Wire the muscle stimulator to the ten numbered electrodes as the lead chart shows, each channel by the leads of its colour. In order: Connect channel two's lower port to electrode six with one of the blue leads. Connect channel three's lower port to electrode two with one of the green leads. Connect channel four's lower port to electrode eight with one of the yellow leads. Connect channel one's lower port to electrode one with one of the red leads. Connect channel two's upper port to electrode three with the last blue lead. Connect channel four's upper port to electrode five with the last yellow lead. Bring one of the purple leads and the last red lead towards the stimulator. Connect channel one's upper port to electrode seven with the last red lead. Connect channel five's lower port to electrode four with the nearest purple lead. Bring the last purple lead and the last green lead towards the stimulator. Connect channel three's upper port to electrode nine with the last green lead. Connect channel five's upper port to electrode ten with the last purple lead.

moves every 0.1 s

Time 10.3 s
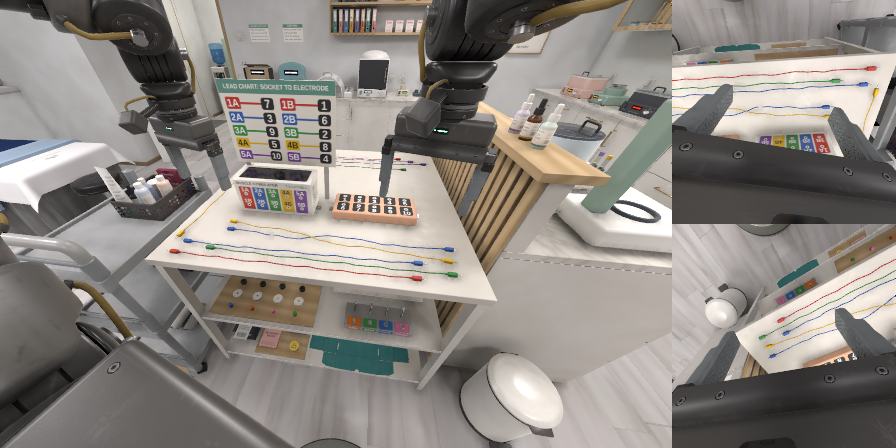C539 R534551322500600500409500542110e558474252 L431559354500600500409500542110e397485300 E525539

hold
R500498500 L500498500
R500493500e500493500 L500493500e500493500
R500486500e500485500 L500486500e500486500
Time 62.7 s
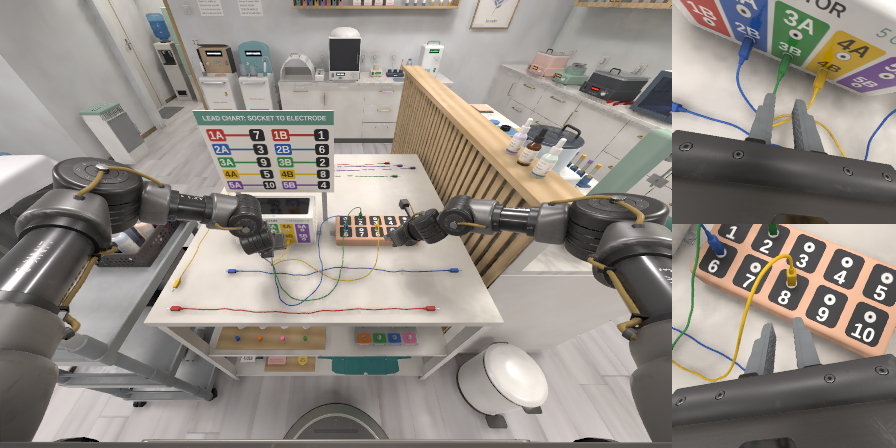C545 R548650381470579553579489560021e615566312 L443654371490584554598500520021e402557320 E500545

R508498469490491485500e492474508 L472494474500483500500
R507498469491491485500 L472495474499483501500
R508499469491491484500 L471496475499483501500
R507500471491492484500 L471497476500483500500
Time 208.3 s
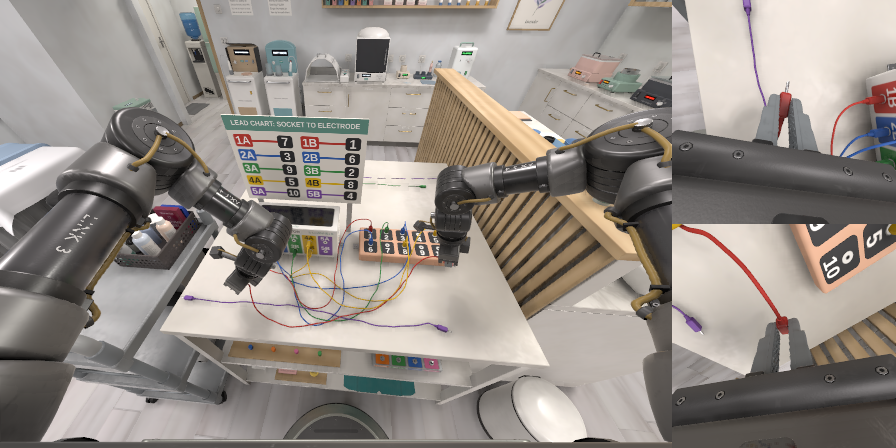C545 R585641348530595507539481590012e604538317 L428648336451584524544501590012e429541325 E500545

R479492513507511510500 L504497516501519500500
R479493514507511510500 L504498515500520499500
R479494514506510510500 L504498515500520499500e479503498
R479495513506510511500 L504498515500519500500e472505497
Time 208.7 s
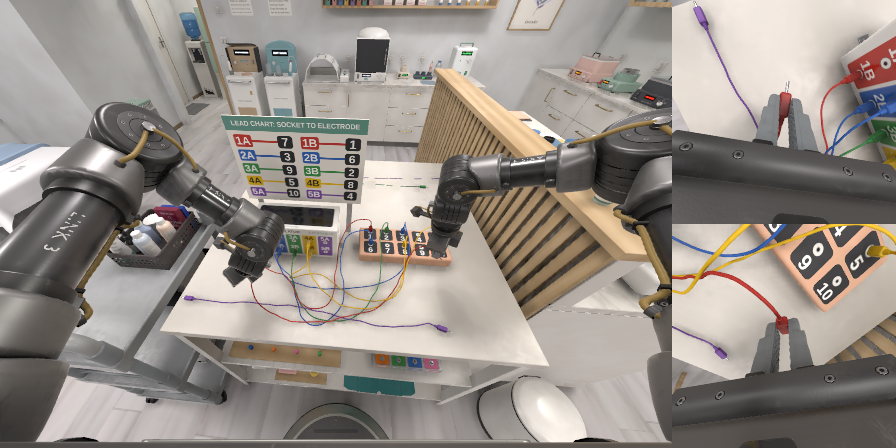C545 R577639354517598512555480581012e606538316 L430648343460584537568500574012e424540325 E500545

R479495513507510511500 L503499515500519500500e469510496
R479497513507510511500 L503500515500519500500e468511495
R479498514507510511500 L504500516501519500500e463512492
R480499514507510510500 L504501516500520499500e459516490
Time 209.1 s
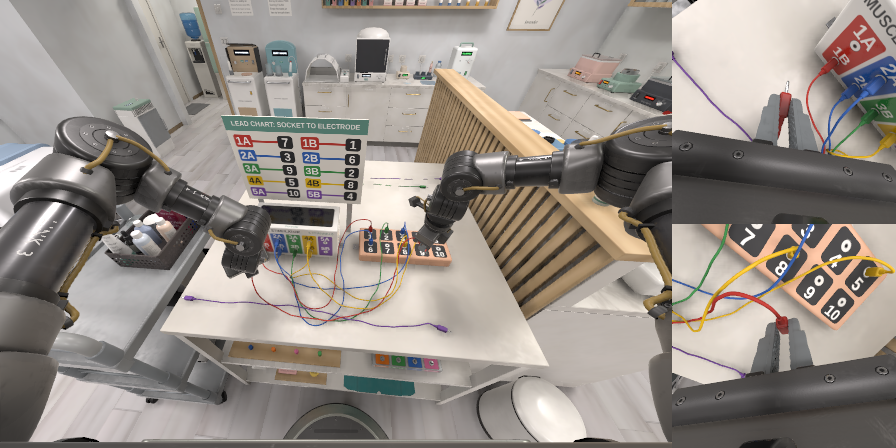C545 R568637359504598520570483570012e609540315 L432647349471584546585501553012e411545323 E500545

R480500514507510510500 L503502515500520499500e455520487
R479501513506510511500 L502502515501520500500e457521484
R480504512506510511500 L501502516501519500500e462516483
R481505513507510510500 L502502516500519500500e468508485
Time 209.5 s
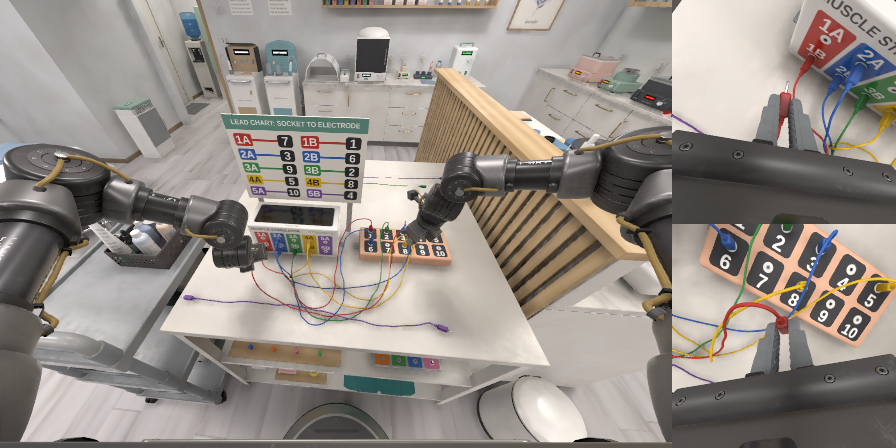C545 R559637365493595529581488557012e610544315 L433648356485584553596501527012e394552317 E500545

R483508511507509510500 L504502515500519499500e472503486
R484511510506508509500 L504503515500519499500
R487513508504507507500 L502502514500517499500
R490516507503505505500 L502503513500514499500
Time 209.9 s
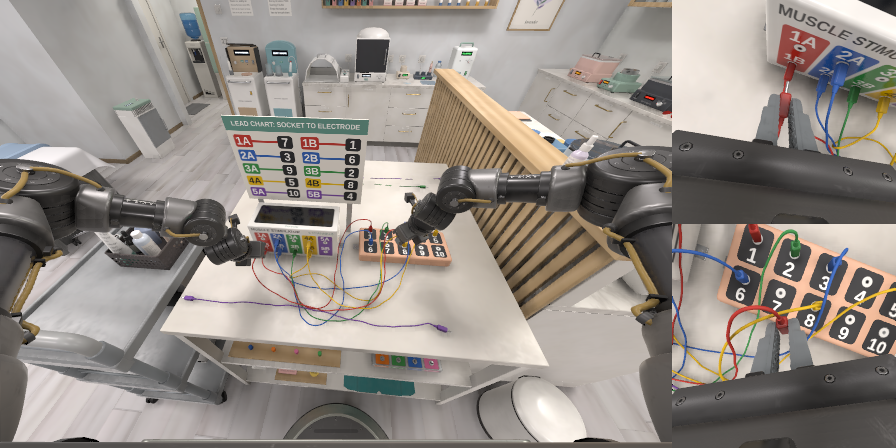C545 R553642369486592538589495546012e610551316 L434649362499584554600501501012e384554311 E500545

R493515504 L502503513500509499500
R497514502 L502503513500505500500
R500508500 L501501508
hold
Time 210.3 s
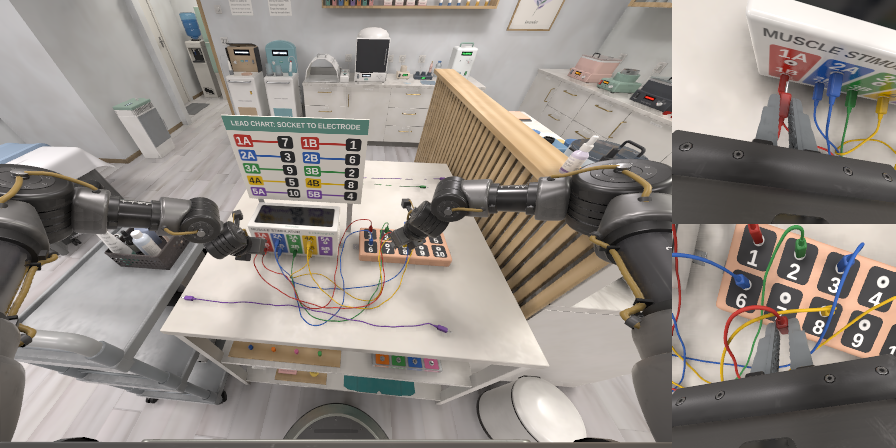C545 R551648370485591539590496544012e609555316 L434651367504584554600500492012e383555310 E500545

L500499500
hold
R499500500
hold
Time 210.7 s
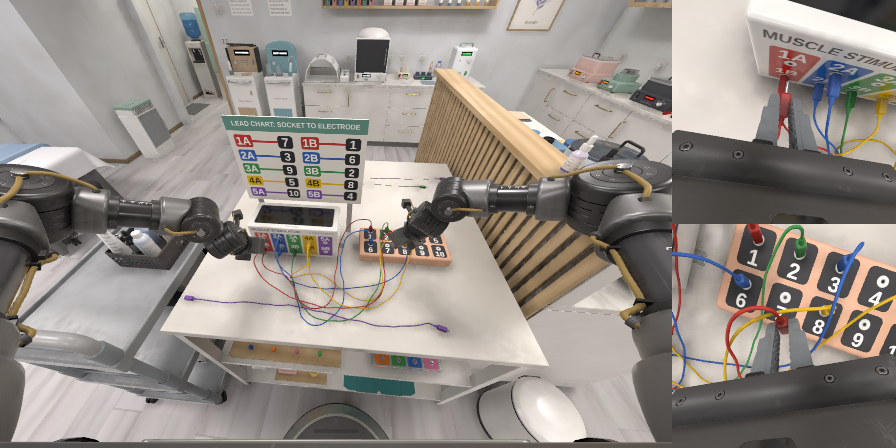C545 R551648371485591539590496544012e609555316 L434650367504584554600500492012e384555311 E500545

R500494501501500501500
R500481503504500502500
R498474508507500504500
R496474513510500507500
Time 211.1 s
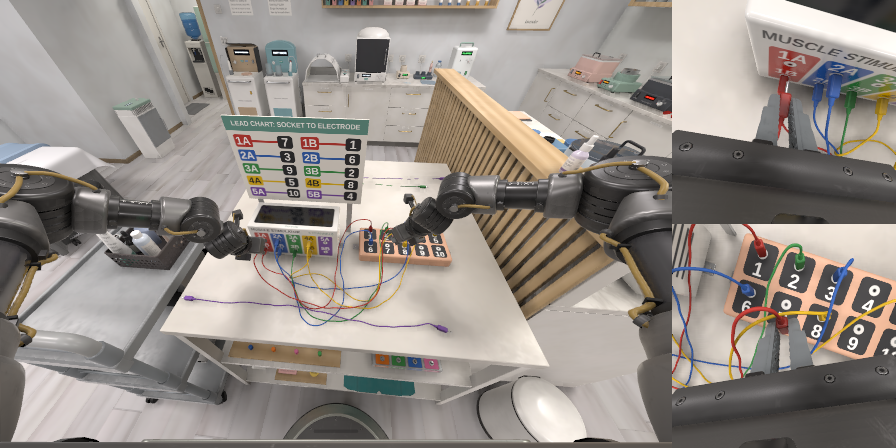C545 R550641372482588544590496544012e612553315 L434650367504584554600500492012e383555311 E500545

R495484516513500509500
R495498517515500509500
R496513513514500508500
R498524508513500508500e511531490
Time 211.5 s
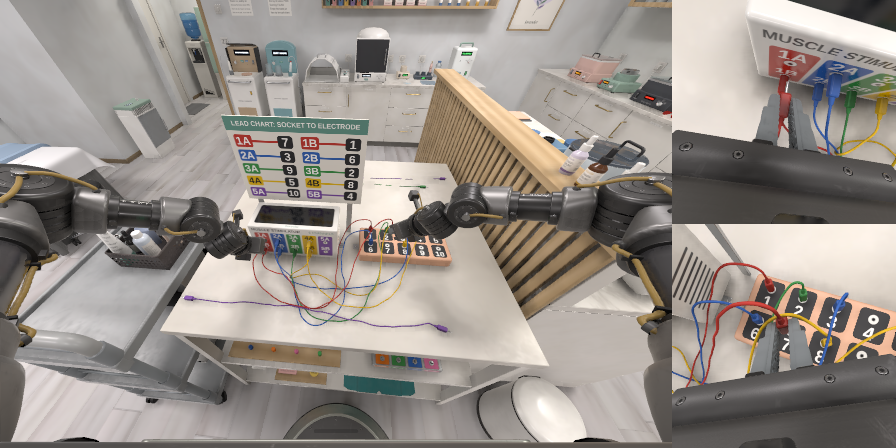C545 R548639379472576559590499543012e618559311 L434650367504584554600500492012e383555311 E500545

R500529503510500506500e508530491
R501525501507500504500e504527493
R501517500
hold
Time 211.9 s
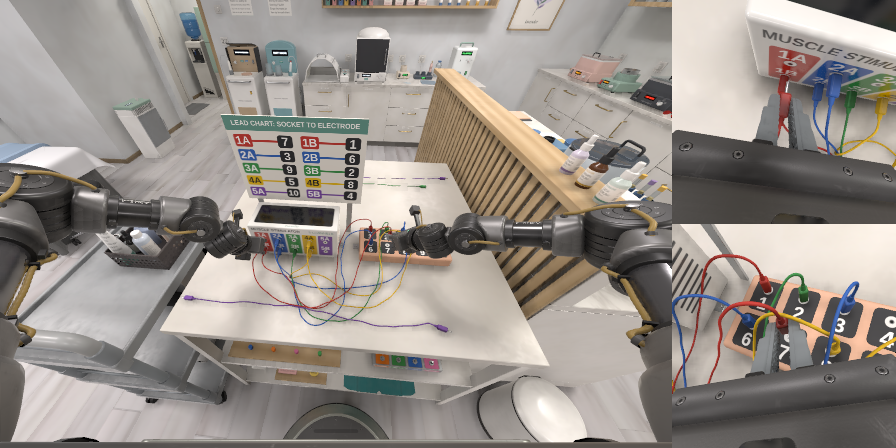C545 R548649380468567567590500543012e620569308 L434650367504584554600500492012e383554311 E500545

R499502499
hold
hold
R500506500 L500500505
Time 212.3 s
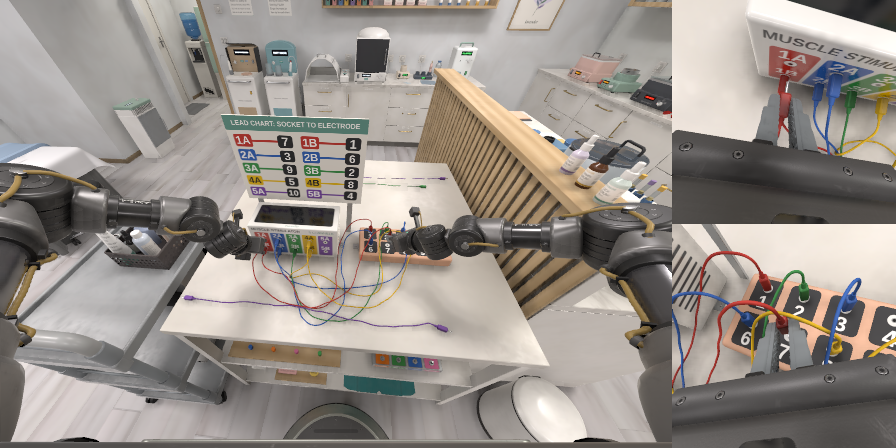C545 R548649379468567567590500543012e620569308 L434650367504584554600500492012e384554311 E500545

R500512501 L501499510
R500513501 L501499511
R500510500 L501500510
R500509500 L501500510
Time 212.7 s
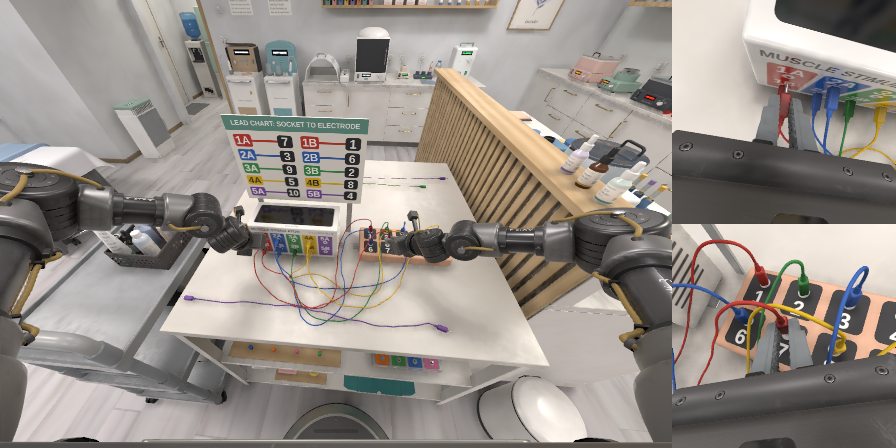C545 R548654380468567567590500543012e619572308 L435650371504584554600500492012e385554311 E500545

R500509499 L501500509
R501509499500500500500 L501499506
L500499506
R500505500
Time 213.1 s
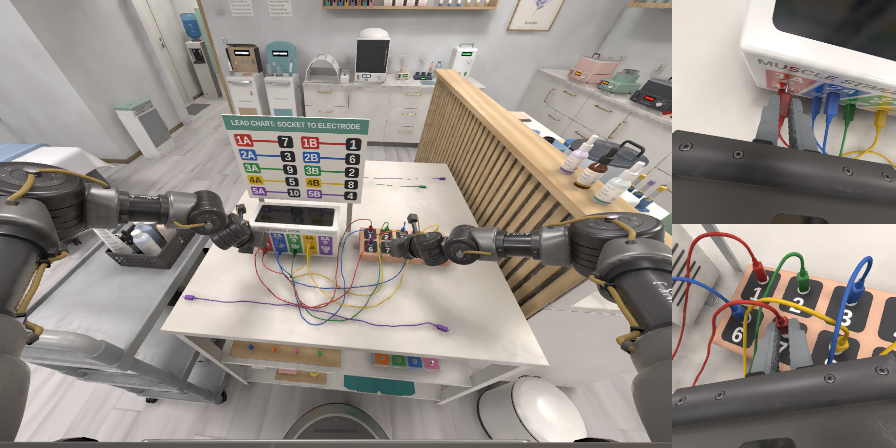C545 R548656380468566568590500543012e619574308 L435650373504585553600501492012e386555313 E500545

hold
hold
L500498503500500500500
L500498502498499500500
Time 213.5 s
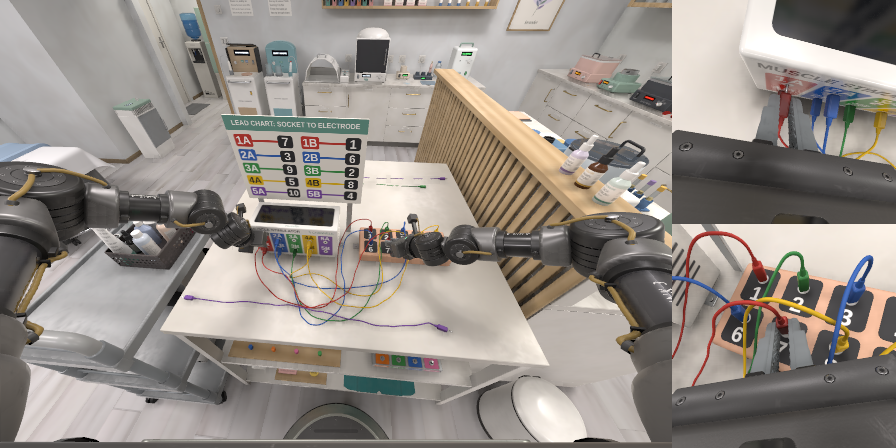C545 R548656380468566567590500543012e619574308 L435650374504585552600500492012e386555313 E500545

L500498502496499500500
L500498502496500500500
hold
hold
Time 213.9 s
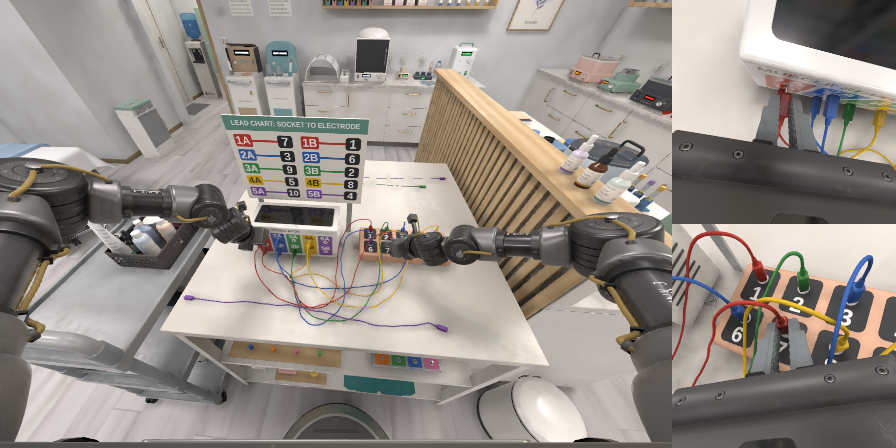C545 R548656380468566567590500543012e619574308 L435650373504588548600500492012e388554314 E500545

hold
R500505500 L500499506
R500507500 L501499509
L501499509
L500499508
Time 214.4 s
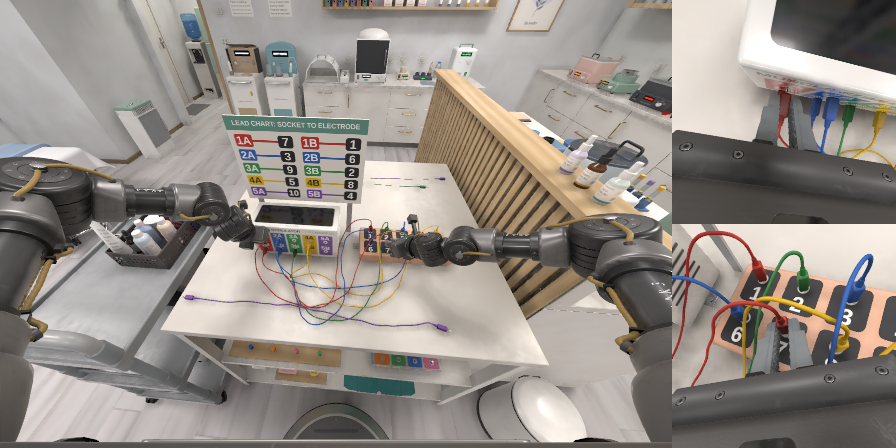C545 R548656381468566568590500543012e619575309 L435650375504588547600500492012e389554315 E500545

hold
hold
R499508500 L500499508
R499510500 L500499510
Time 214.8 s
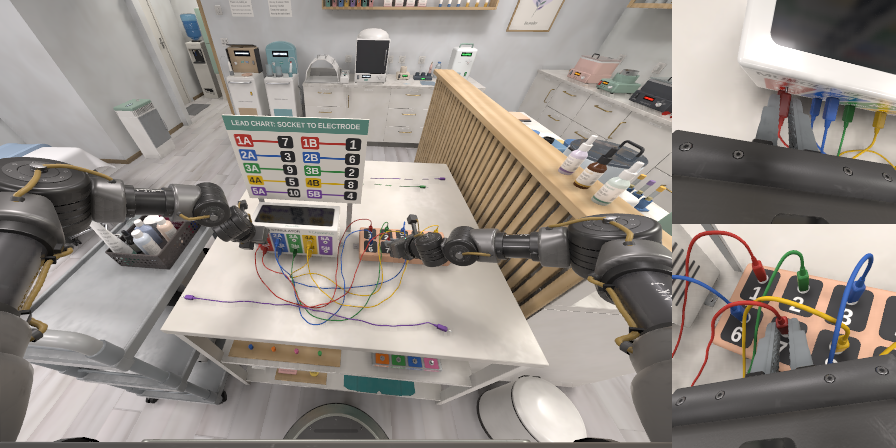C545 R548656381468566568590500543012e618575309 L435650375504588547600500492012e389554315 E500545

R499513500 L501499513
R500515500 L501499515
R499515500 L501500516
R499512500
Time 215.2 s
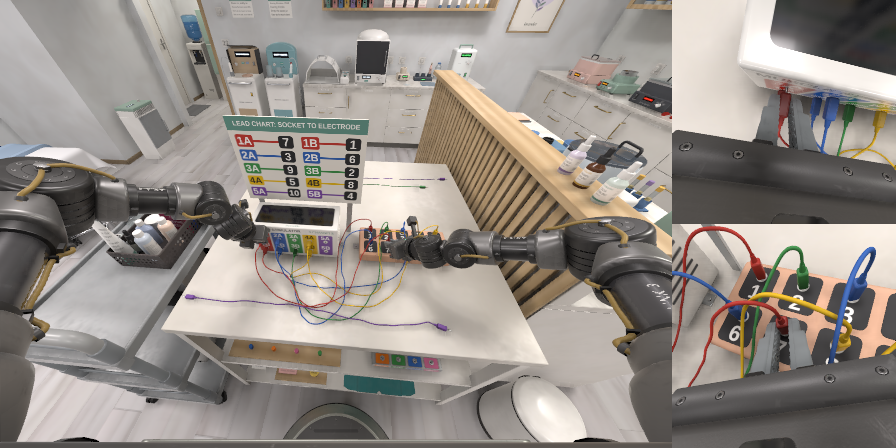C545 R548658382468565569591500542012e618577310 L435650376504589546600500492012e390554316 E500545

hold
hold
R499505500 L500500507e498497500
R499499500 L499500499
R499498500 L499499498
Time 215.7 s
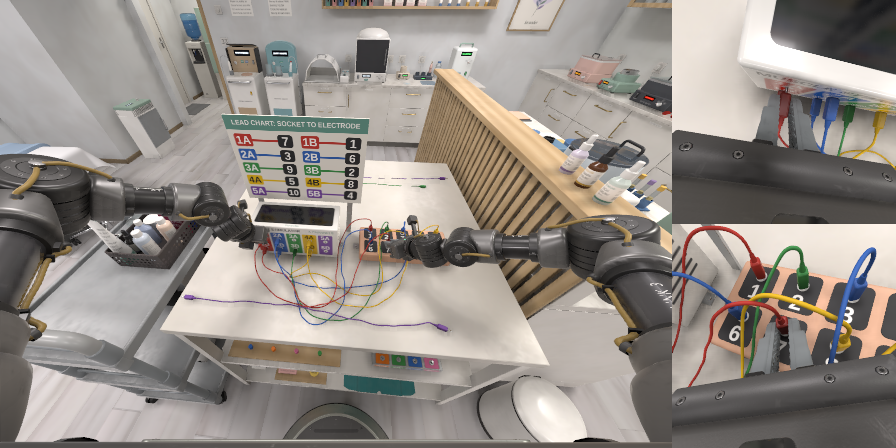C545 R548657380468566567590500543012e619575308 L435649374504588548600500492012e388552314 E500545

L500499498
hold
hold
R500500500 L500499500502500500500
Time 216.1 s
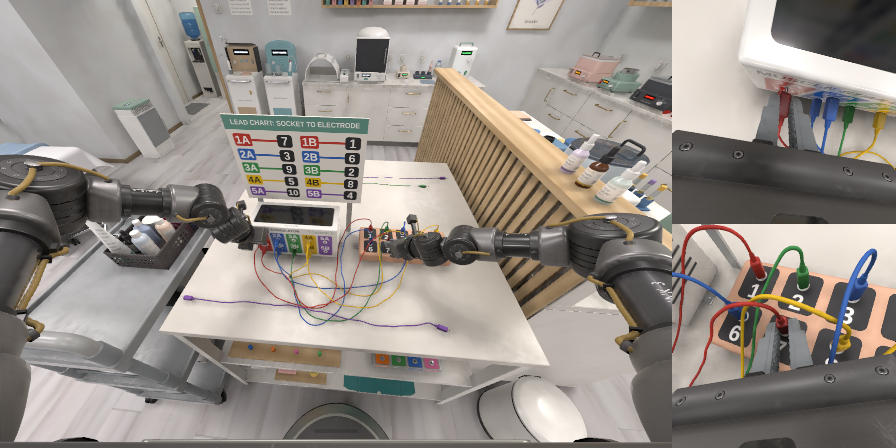C545 R548657379468567567590500543012e618575308 L435650374504587549600500492012e388553313 E500545

R500501500 L500500500504500500500
L500500501505500500500
L500500502504500500500
L500500502
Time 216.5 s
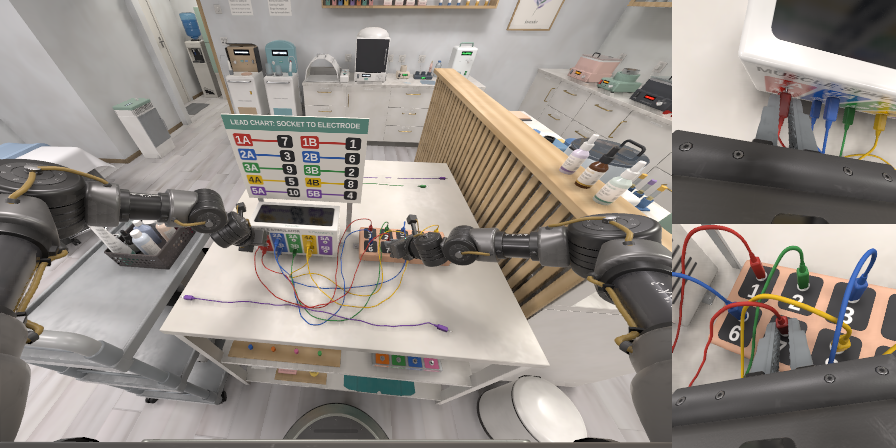C545 R548657380468567567590500543012e618575308 L435650374504584553600500492012e387554313 E500545

hold
hold
L500500506
L500500510
L501500513
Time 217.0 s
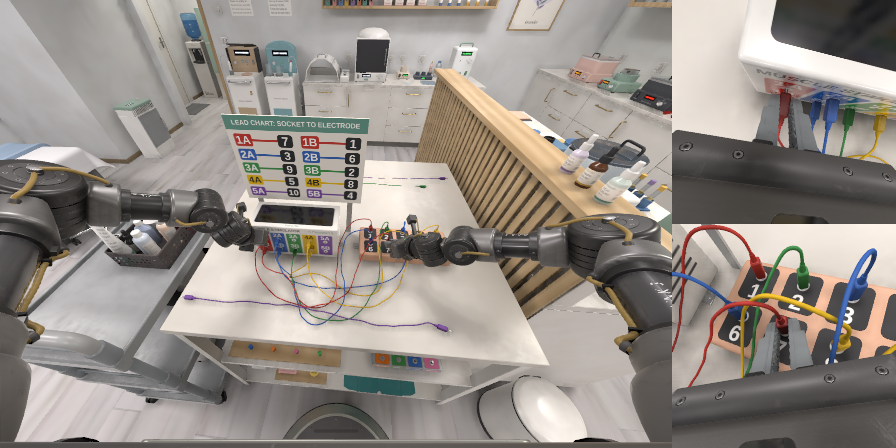C545 R548657380468567567590500543012e618575308 L435650375504585553600500492012e387554314 E500545

L501500514
L500500511
L500500510
R500501500 L501500510
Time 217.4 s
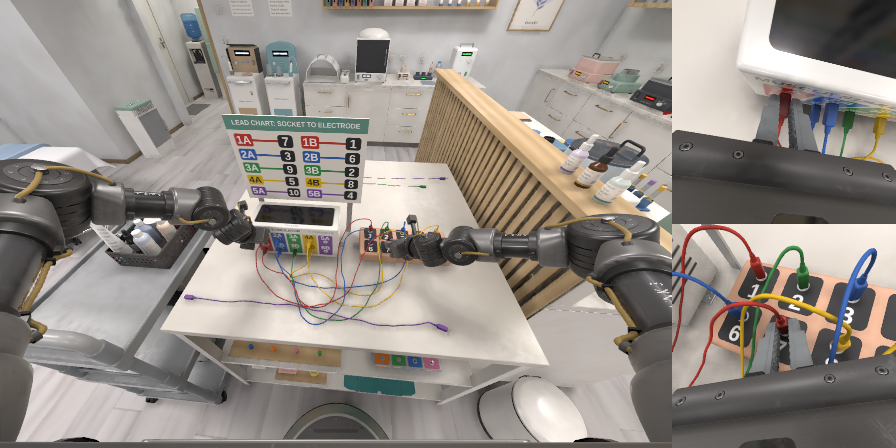C545 R548657381468566568590500543012e618575309 L435650377504585552600501492012e388554314 E500545

hold
hold
L500500504
L500500499
R499501500 L499500498502500499500
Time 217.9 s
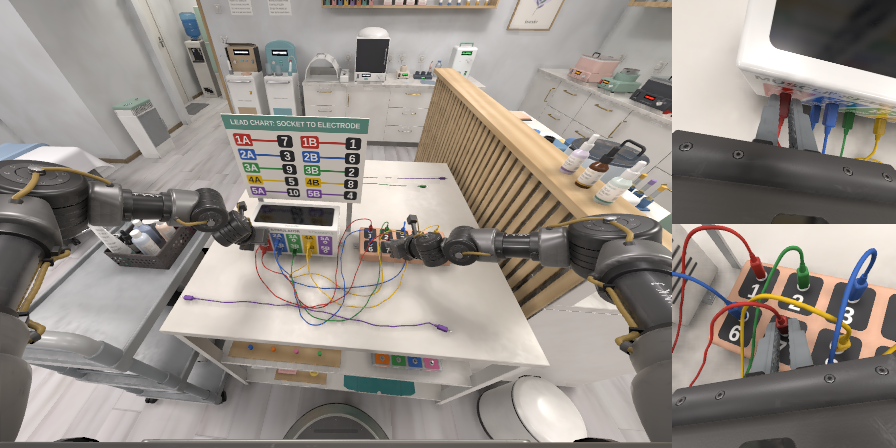C545 R548657380468567567590500543012e618575307 L435650375504584554600501492012e388554313 E500545

hold
hold
R501501500500500500510 L501499498500500500510
R500501500500500500509 L500499498500500500509
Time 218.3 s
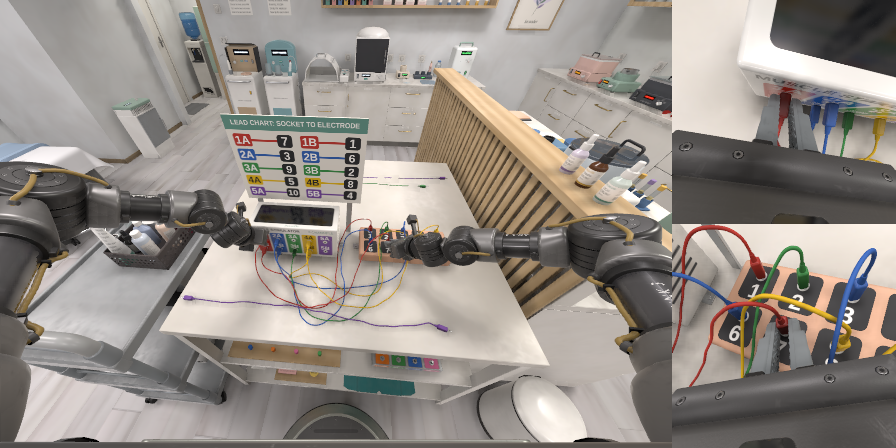C545 R548657380468567567590500543012e618575308 L435650375504584554600500492017e387555312 E500545

hold
hold
R501499499 L500499499
R504494491 L498493494
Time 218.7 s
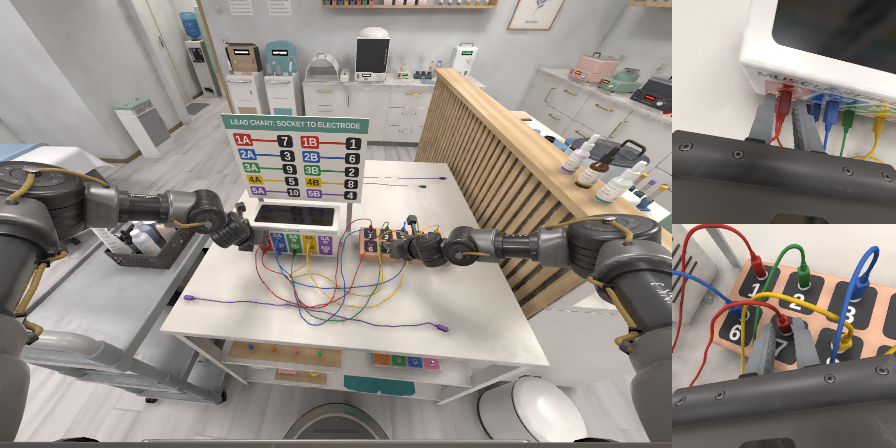C545 R548657379468567567590500543021e618575308 L435649375504584554600500492021e386554312 E500545

R508488481499500499500 L495486487500499500500
R510485472496497495500e515478494 L490484480500494500500
R509486468492494491500 L486485477500488500500
R508489467490493488500 L483490477500484500500
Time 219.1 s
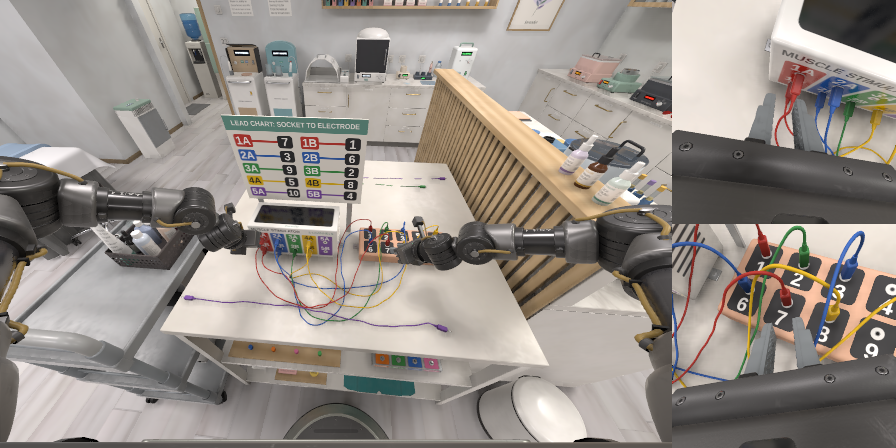C545 R552652368470574560588496548021e624568306 L430644367499584555600500503021e382551310 E500545

R508493468488493486500 L481495479499483500500
R508495470488492485500 L481498481499482501500
R508497471488492485500 L481499482500482501500e508494505
R507498471488493486500 L481500482500482501500
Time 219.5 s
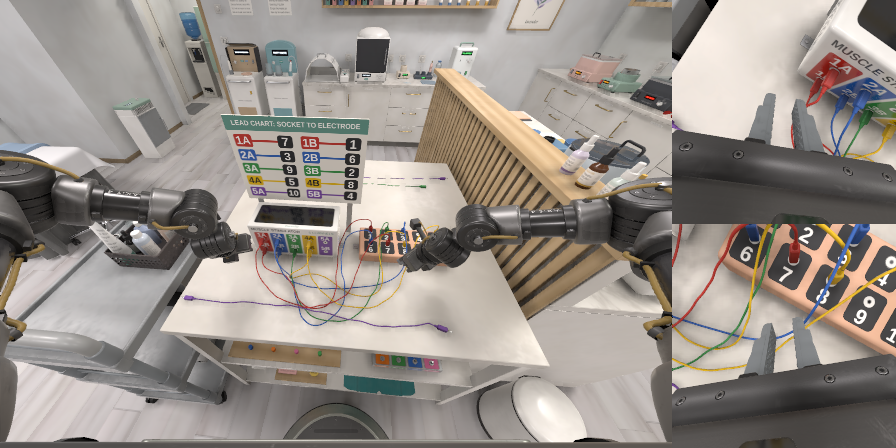C545 R555650355481587545580487559021e622558308 L422643358485584552596500528021e383549310 E500545

R507498472488493486500 L481501482500482500500
R506499473488492485500 L481502483500482500500
R506500474488492485500e473481516 L480503483500482500500
R506500475488493485500 L481504484499483501500
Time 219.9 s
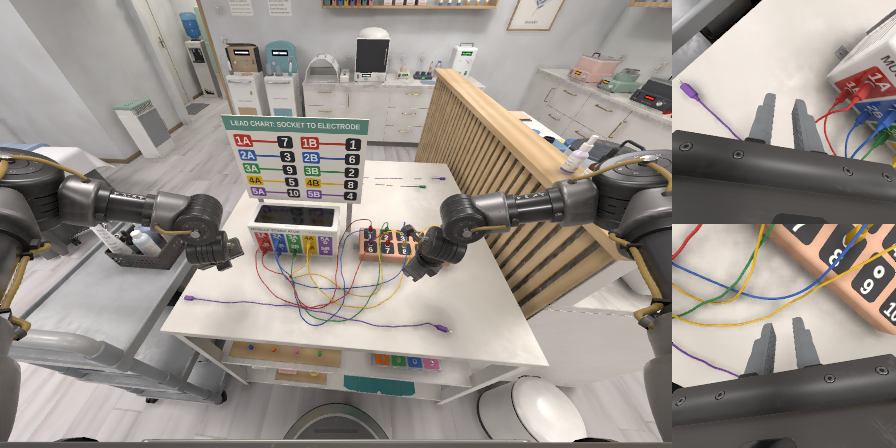C545 R558650344496596529570482569021e613551314 L414644351472584547586499552021e385549311 E500545

R506501474487493485500 L481505484499483501500
R506502474487493485500 L482505485500482501500
R506502475488493486500 L482506485500482500500e509497505
R505503476488492486500 L482507485500482500500e511494506
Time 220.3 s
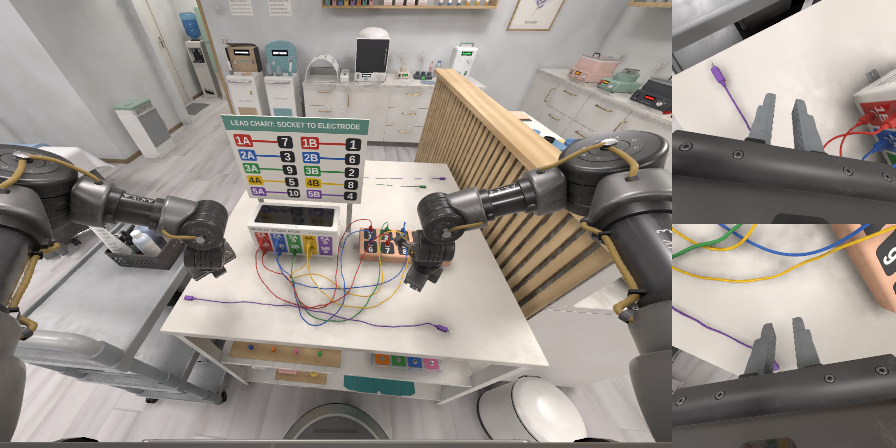C545 R561651333513598513558482579021e602547319 L406646345461584538570500572021e388549313 E500545

R505503477488492486500 L481506486500482500500e507497504
R505504478488492486500 L482506487500483500500e503502502
R505505478489493486500 L482508486499483500500e501505501
R505505478489493485500 L483509487499482500500e503504502
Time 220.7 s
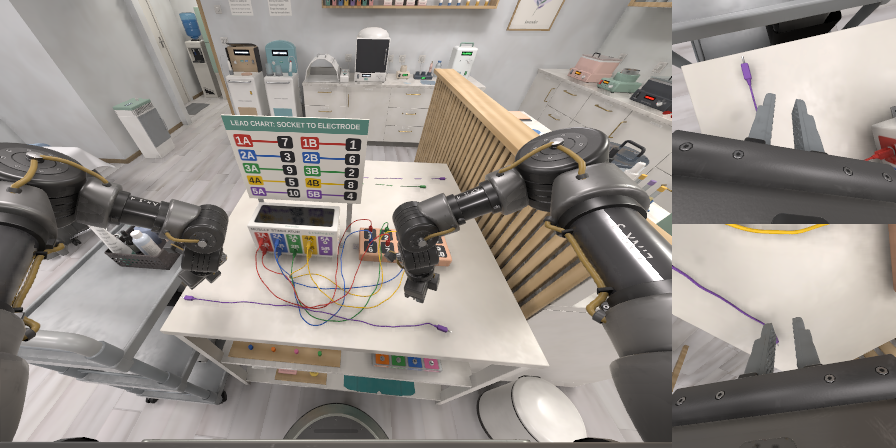C545 R563653324532595499546485588021e588548324 L399649339453584527549500587021e389549314 E500545

R505505479488493486500e458504508 L483509488500482500500e506501503
R506507480488492486500e456503506 L483510489500483501500e503502502
R507507482489492486500e457508504 L484511489500483500500e501506501
R506509483489493486500e457512503 L485512490500483500500
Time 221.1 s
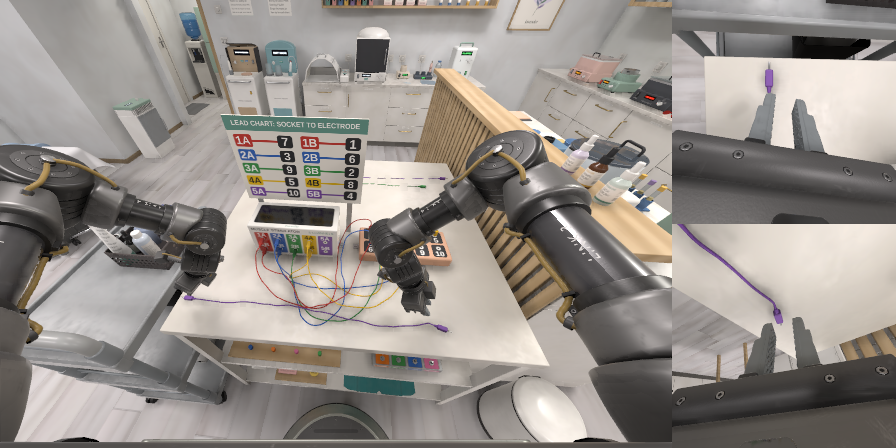C545 R565655316551585489533492594021e571550326 L392653334447584514526500597021e390550315 E500545

R506509486489493487500e458513501 L486512492500484500500
R506510490491494489500e466516499 L489512495500486500500
R505509494493495491500e475517498 L493510498500490500500
R503506497 L497506499499494500500
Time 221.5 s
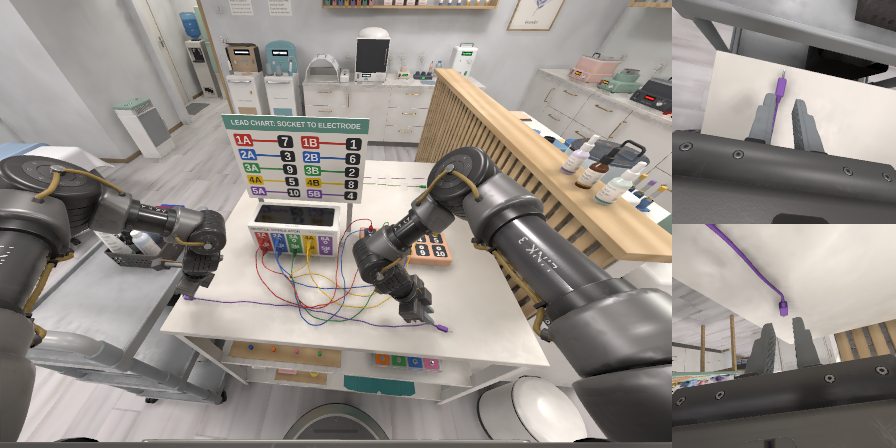C545 R568659312565575484525500597021e557555326 L388658333446584505508500600021e390553314 E500545

hold
R501499499500500500500
L501499499
hold
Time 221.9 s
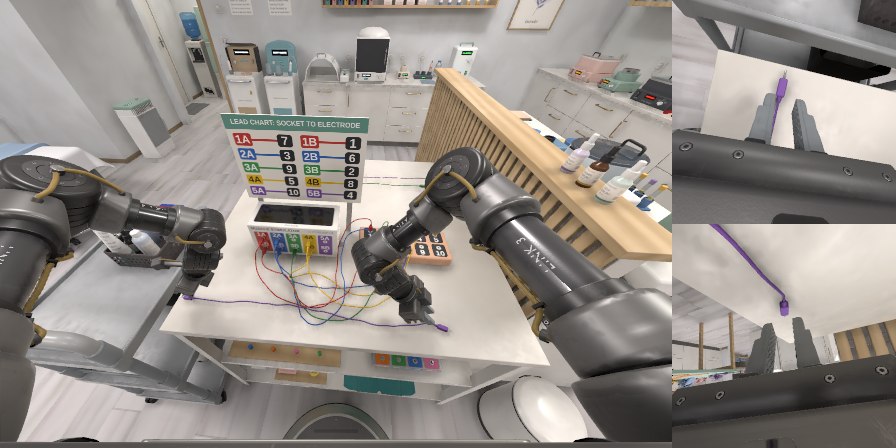C545 R568659312565574484524500597021e555556326 L388657332446584504507500600021e390554315 E500545

R503503500500502500500 L498504500501501500500
R509508499500505500500 L495511500501502500500
R513511498500508500500 L492516499500502500500
R514512497500509500500 L491517499
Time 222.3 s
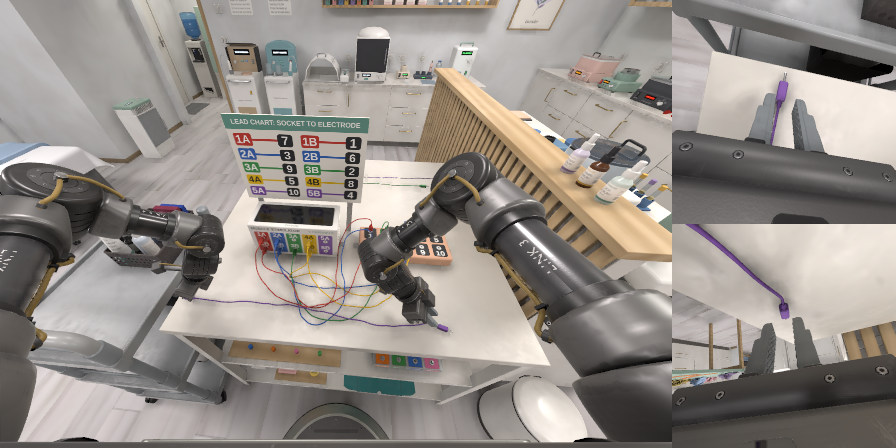C545 R572662311563574478532500595021e559558326 L385662332446584505509500600021e389557314 E500545

R514513497500508500500 L491516499500501500500
R513513496 L492514500
R512512496500502500500 L493511500
R510511496 L494509500
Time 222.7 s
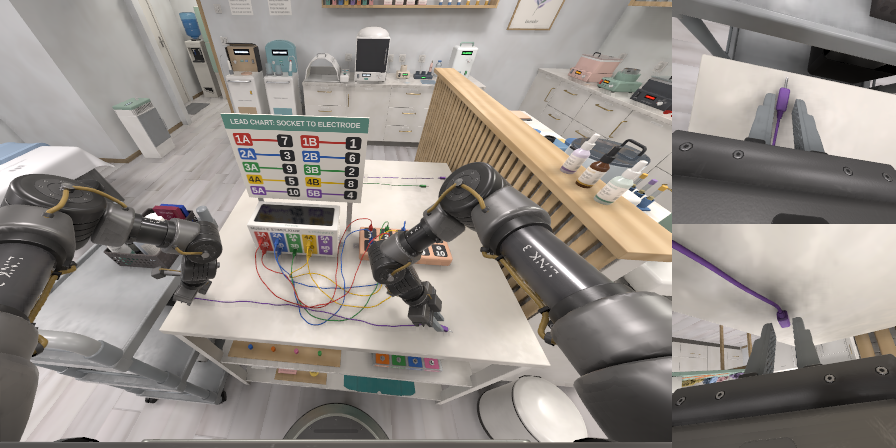C545 R577667310562574474538500592021e564563326 L382668332446584506510500599021e388561313 E500545

R508509497 L496507499e496509496
R505506498 L497505500e494508495
R502503499 Le495505496
R501501499 L499502500
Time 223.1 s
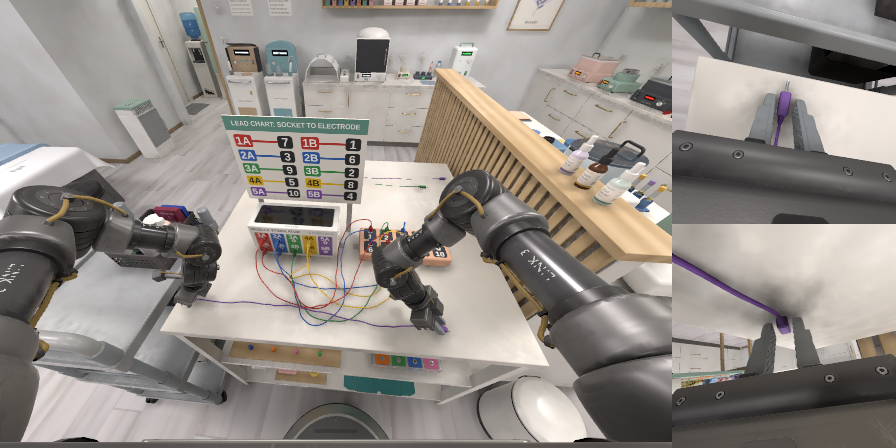C545 R579671309562574474538500592021e565566326 L381671332446584506510500599021e386565311 E500545

hold
hold
R500500500500500500479 L500499500500500500479
hold
hold
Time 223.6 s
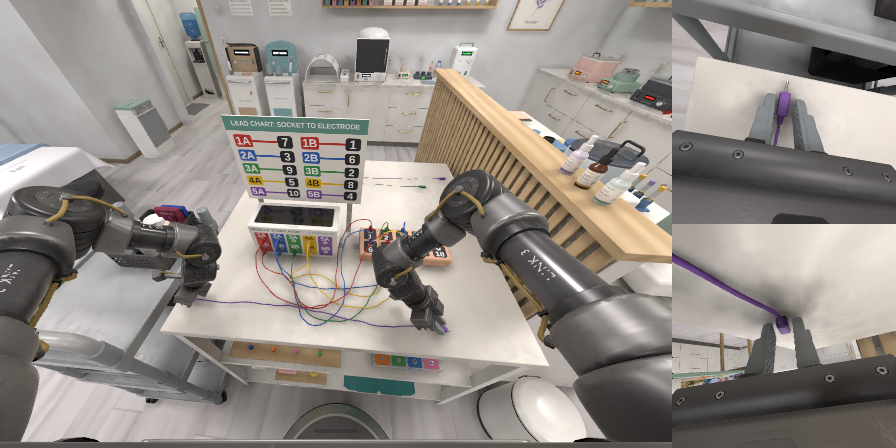C545 R579671309562574474538500592018e565566326 L381671333446584506510500599018e386565311 E500545

hold
hold
hold
R500495501 L503495500
R499487502 L508486500500501500500
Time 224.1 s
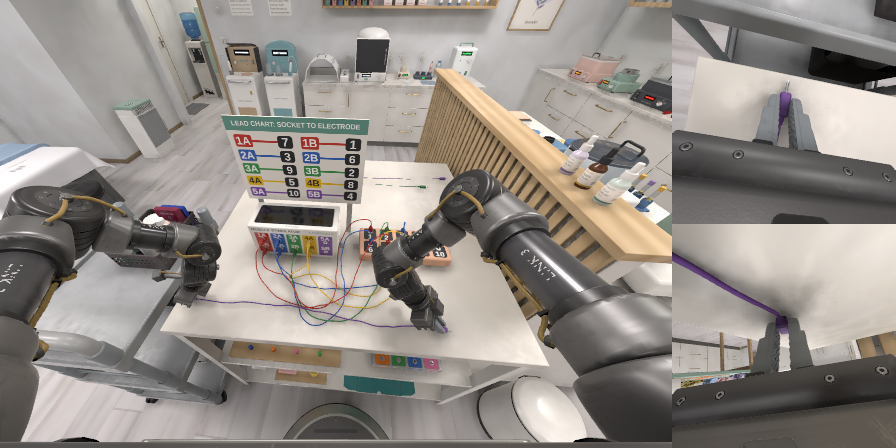C545 R579670309562574474538500593012e565566326 L381670332446584506510500599012e386565311 E500545

R498478506502501502500 L517478500500504500500
R498472510504503504500 L528474501500509500500
R499469517506505506500 L539474503500512501500e521483514
R500469523508506509500 L548477505500514501500e535479521
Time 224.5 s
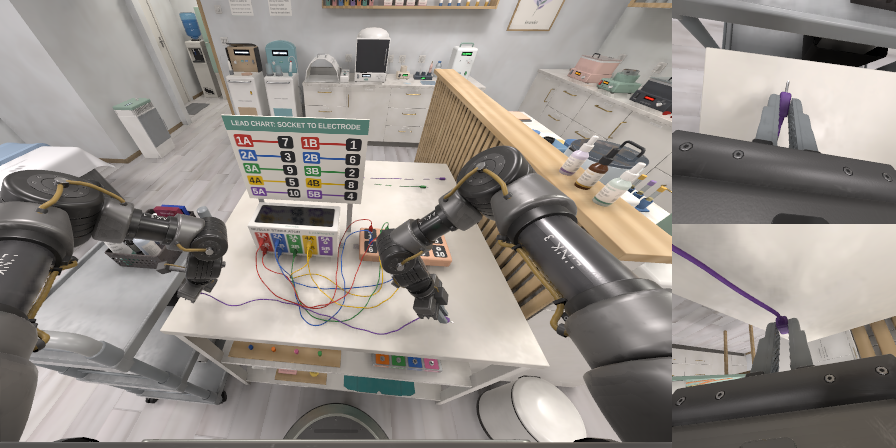C545 R578659314557579476541497591012e572554327 L392660333447584512521499598012e390558315 E500545

R501471529510507510500 L553480506499515500500e544478522
R502474532511508511500 L555483506499516500500e552477521
R502478531510508511500 L555487506500517500500e552482517
R502481531510508511500e536482489 L555489506500517500500e549488513
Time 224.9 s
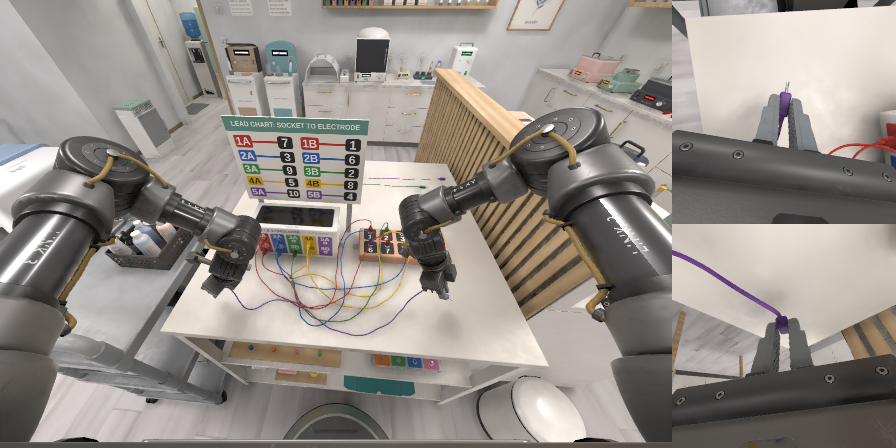C545 R578648326542589483552491585012e585540324 L414653336451584524544500590012e410550323 E500545

R502483532511508510500e537490488 L556492507500517500500e552487510
R502484534511508510500 L557493509500518500500e552488507
R503487533511507510500 L556496510500519500500e546495504
R502489533511507511500e531499488 L555498510500519500500e539498501
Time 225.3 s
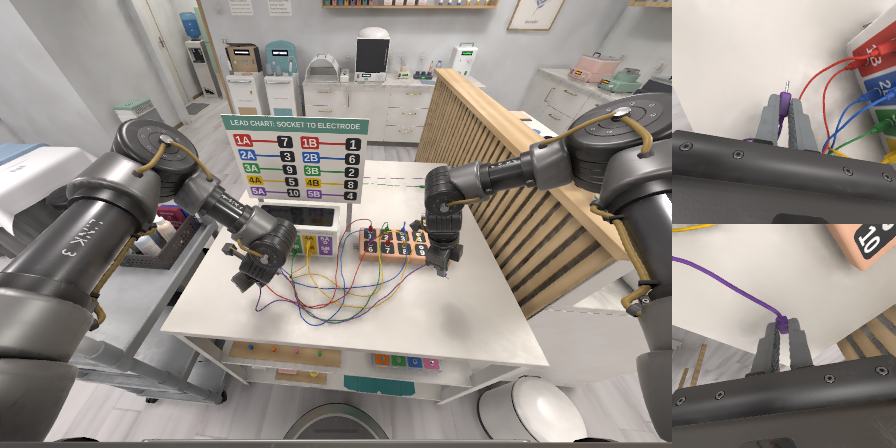C545 R579641340527596494563488577012e598535319 L438650339458584536565500576012e431546326 E500545

R502490533511508511500e532506487 L552500511500519499500e534500500
R503492533511508511500 L550502511500519499500
R503493533511508511500 L548502512500520500500
R503495533511508511500 L546505512500520500500
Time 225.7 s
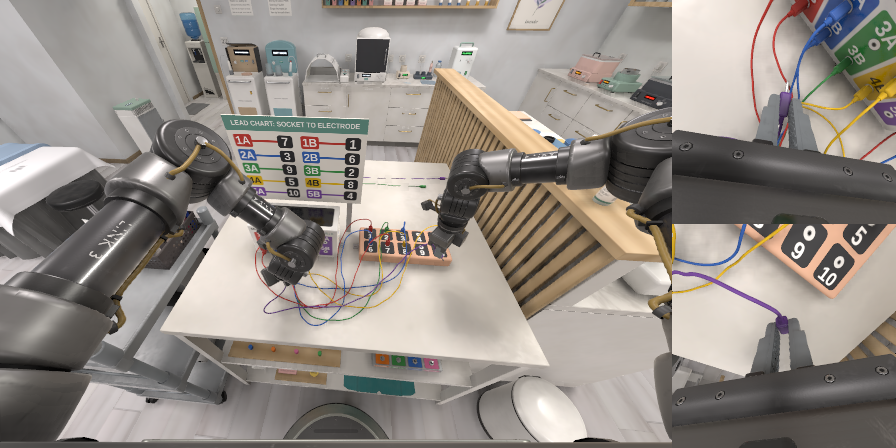C545 R580638354511599507573487567012e610537314 L459650344470584545584501555012e444546326 E500545

R503496533511508510500 L542506513500520499500e511510500
R503498533511507510500 L539508513500519499500
R502499533511507511500 L536509514501519499500e502513500
R503502532511508511500e511507494 L533511515501520500500e493520501
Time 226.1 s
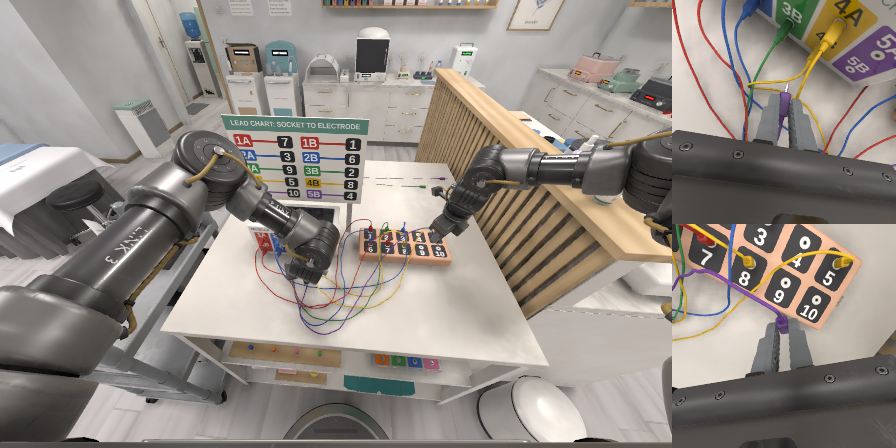C545 R581637368497598521582490557012e617540311 L477654350484584552596500529012e448550325 E500545

R502506531511508511500e512516494 L528512516500519500500e483524503
R502509529511507510500 L523514516500519499500e481522501
R502513524509506508500 L518514516500517499500e482516502
R502516519507505506500 L513511516500515499500e484512500
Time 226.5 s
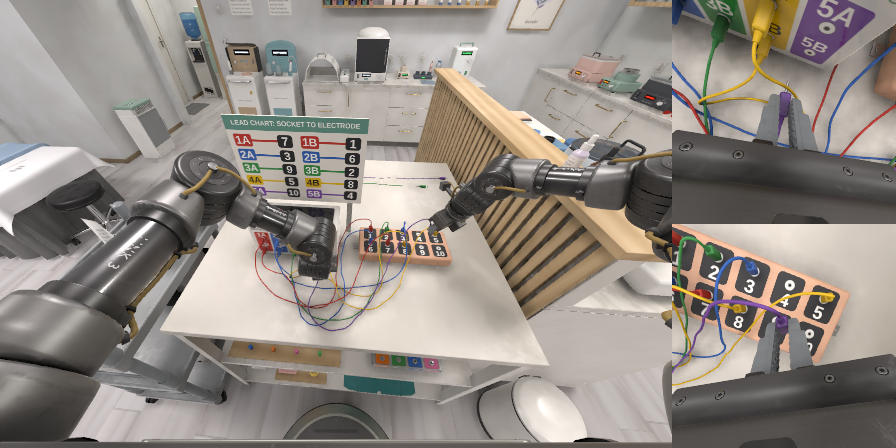C545 R582640380487593535588495547012e621547309 L487659356498584554600501503012e443559326 E500545

R501517514505503504500 L508510515500511499500
R500517507502501502500 L505509514500506499500
R499512502 L502506511e496509499
R499506500 Le496507499
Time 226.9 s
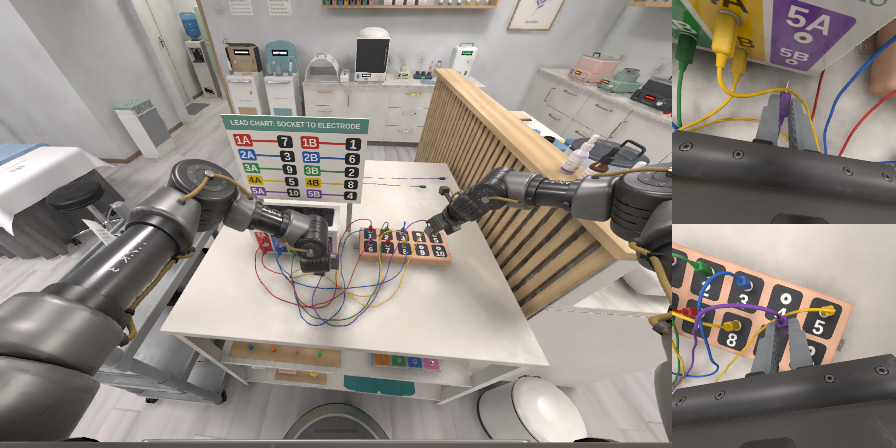C545 R583646384485591539590496544012e620553309 L490663362504584554600500492012e440562326 E500545

L499500501501500500500
hold
R500500499
hold
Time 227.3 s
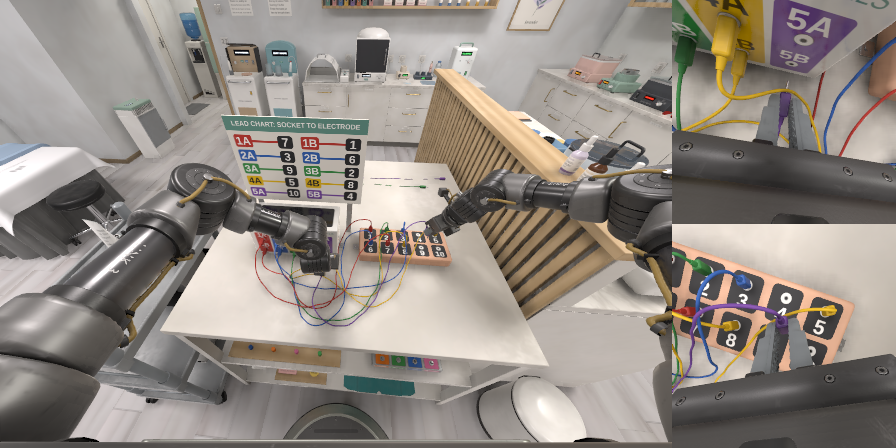C545 R583647384485591539590496544012e620553310 L490663363504584555600500492012e439564326 E500545

R500498500501500501500
R499488502503500502500
R499477505505500503500
R497473511508500505500
